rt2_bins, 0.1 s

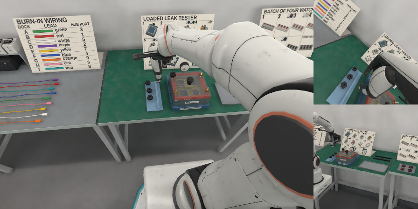R 560 91 158, -1 -1 -100, 99 10 -1, 18, tips 21 39 176, 22 95 178, 9 61 105, -14 58 93, -30 56 85. Base. Head -6 54. Camera 13 149 673, 59 -6 -81, -10 -99 0

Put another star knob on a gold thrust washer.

0 127 131 125 128 128 145 221 128 128 128 128 128 128 128 128 128 128 128 128 128 128 128 128 128 128 128 128
